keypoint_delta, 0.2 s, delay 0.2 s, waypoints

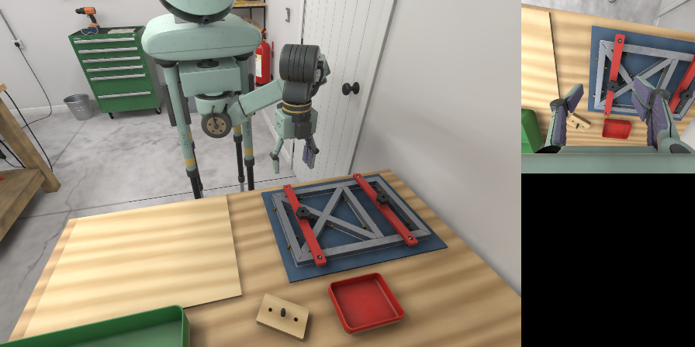R 77 384 516, 1 100 -1, 94 0 34, 80. Base. Camera 1428, -1 63 78, 100 2 0

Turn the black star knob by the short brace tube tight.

R497501503500500500500500500 B500500500
